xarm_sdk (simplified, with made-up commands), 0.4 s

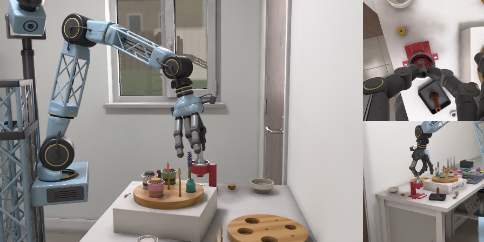R 560 -377 164, 21 -20 -96, -60 -80 4, 11, tips 0 -19 175, 30 95 176, 0 15 176, -30 96 176. Camera 222 -1555 417, 23 96 -14, 97 -23 -1
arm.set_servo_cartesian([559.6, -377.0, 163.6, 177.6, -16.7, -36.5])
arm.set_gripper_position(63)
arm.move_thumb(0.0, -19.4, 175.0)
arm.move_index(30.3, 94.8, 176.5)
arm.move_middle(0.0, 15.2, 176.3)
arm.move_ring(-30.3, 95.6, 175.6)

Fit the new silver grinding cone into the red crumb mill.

arm.set_servo_cartesian([559.0, -378.1, 142.2, 177.6, -16.8, -36.6])
arm.set_gripper_position(55)
arm.move_thumb(0.0, -20.5, 175.1)
arm.move_index(30.3, 95.6, 176.0)
arm.move_middle(0.0, 16.3, 176.3)
arm.move_ring(-30.3, 95.2, 175.8)
